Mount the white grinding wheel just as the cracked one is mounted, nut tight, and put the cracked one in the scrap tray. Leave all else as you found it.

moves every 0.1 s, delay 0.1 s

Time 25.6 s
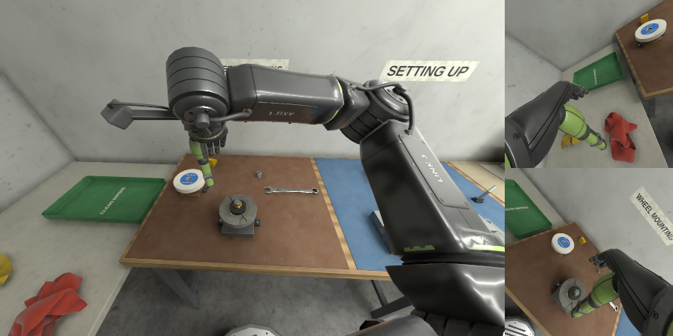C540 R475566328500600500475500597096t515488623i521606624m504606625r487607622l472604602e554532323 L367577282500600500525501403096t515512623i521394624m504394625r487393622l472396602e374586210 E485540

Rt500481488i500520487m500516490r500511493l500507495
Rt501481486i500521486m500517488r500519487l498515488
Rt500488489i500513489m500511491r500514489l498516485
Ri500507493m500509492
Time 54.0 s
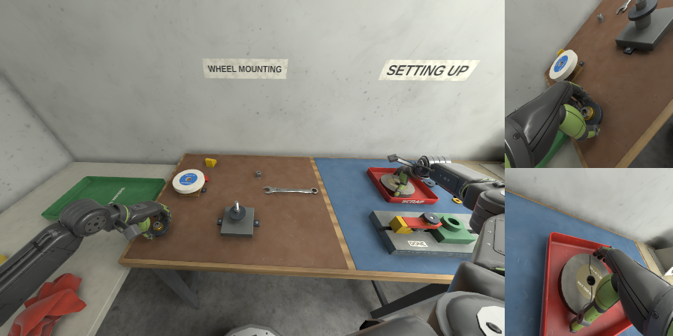C540 R661637380501600503557497582096t515472614i521621614m504622615r487622612l472616594e617567292 L423630326500600500462500408048t515485624i521423626m504422626r488430621l473427610e379596238 E485540

hold
hold
R499490499
R499481499
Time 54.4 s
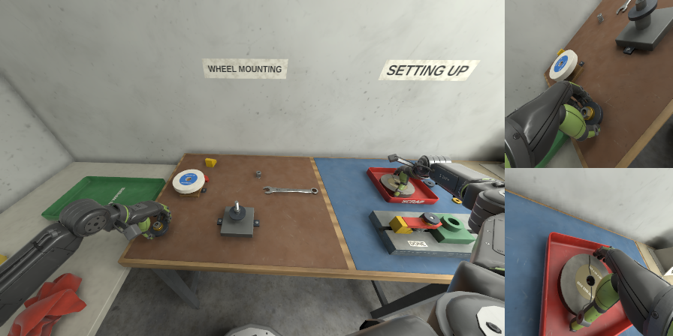C540 R661637380501600502557497582096t515472614i521621614m504622615r487622612l472616594e617567292 L423630326500600500462500408047t515485624i521423625m504422626r487430621l473427610e379596238 E485540

R499470498 Lr501500500
R498462498t500496497i500506495m500506495r500506495l498506494
R490454498500497500500t500494494
R479451498500494500500l499505495
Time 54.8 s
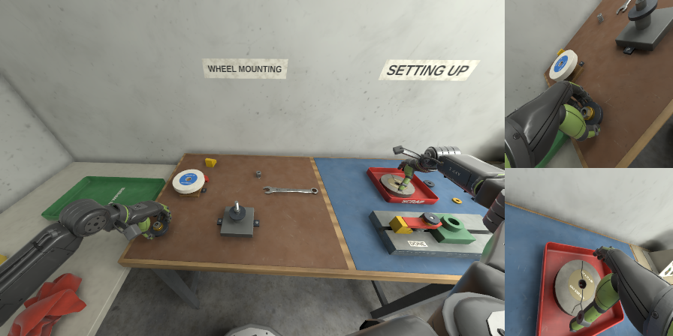C540 R660624380501600503557497582096t515470613i521624612m504624613r487625609l471618591e620561287 L423630326500600500462500408047t515485624i521423625m504422626r487429621l473427610e379596238 E485540

R469453497500492499500l499504495
R462459497500492499500
R455470497500491500500
R449481497499492501500
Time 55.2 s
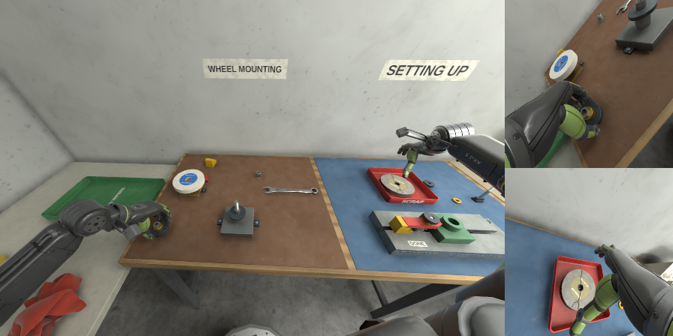C540 R649607380502600503548497587096t515466608i521627609m504628610r487628607l471621588e624558281 L423630326500600500462500408047t515485624i521423625m504422626r488429621l473427610e379596238 E485540

R446490497499492500500
R445495498500492500500
R445498497500493500500
R445499497500493500500
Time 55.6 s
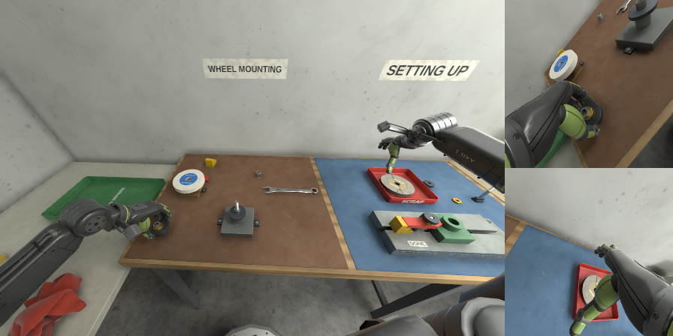C540 R626603379501600503537497593096t515466608i521627609m504628610r487628607l471621588e625558279 L423630326500600500462500408047t515485624i521423625m504422626r488429621l473427610e379596238 E485540

R445499497500492501500
R445499497499493501500
R445498497499493500500e492497515 Le500500501
R444498497500492500500e491496517
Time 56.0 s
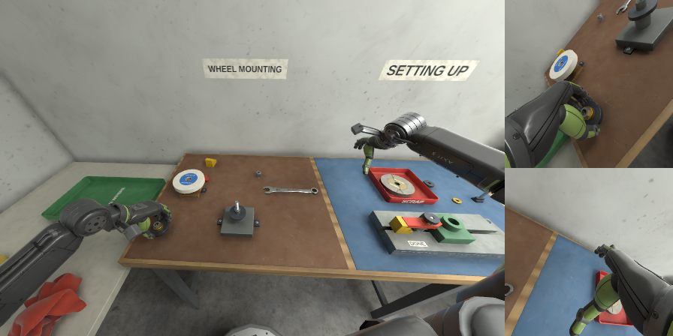C540 R599603379501600502526498596096t515466608i521627609m504628610r487628607l471621588e622557284 L423630326500600500462500408047t515485624i521423625m504422626r488429621l473427610e379596238 E485540

R445498497500492500500e489497519
R446499496499493500500
R445499497500493500500
R445499497500493500500
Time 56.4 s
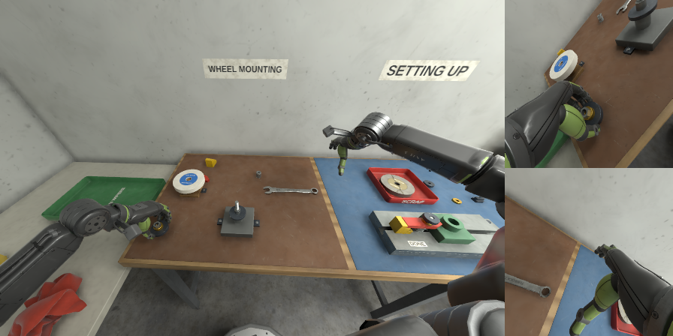C540 R575603378501600502515498599096t515466608i521627609m504628610r487628607l471621588e617557293 L424630326500600500462500408047t515485624i521423625m504422626r488429621l473427610e379596238 E485540

R445498497500493500500
R445498497500493501500
R445499497500492501500
R445499497500492500500e472496526
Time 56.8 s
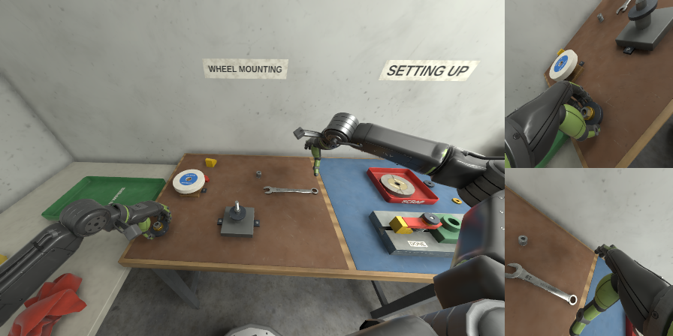C540 R552603377500600502504498600096t515466608i521627609m504628610r487628607l471621588e608557303 L424630326500600500462500408047t515485624i521423625m504422626r488429621l473427610e380596238 E485540

R445498497500493500500
R446498497500493500500
R446498497500493500500
R446499497500493500500
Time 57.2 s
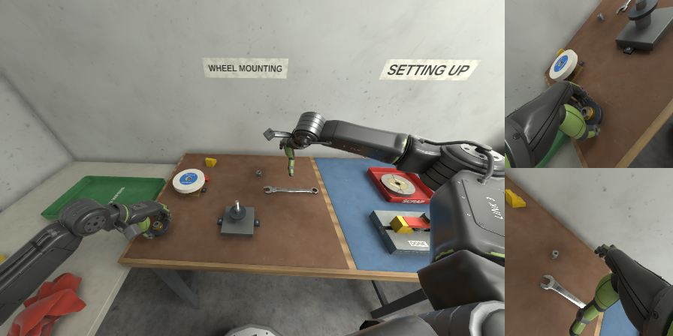C540 R528602377500600501493499600096t515466608i521627609m504628610r487628607l471621588e594555314 L424630326500600500462500408047t515485624i521423625m504422626r488429621l473427610e380596238 E485540

R446499497500493500500
R446499497500493501500
R446498497500492501500
R446498497500492500500
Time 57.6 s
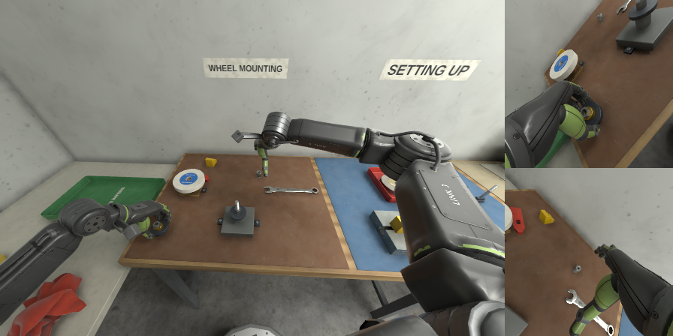C540 R504602376500600501483499598096t515466608i521627609m504628610r487628607l470621588e578555322 L424630326500600500462500408047t515485624i521423625m504422626r488429621l473427610e380596238 E485540

R445499497500493500500
R446499497500493501500
R447499497500493501500
R447499497500493500500 Lt501476495m501512496r500501500
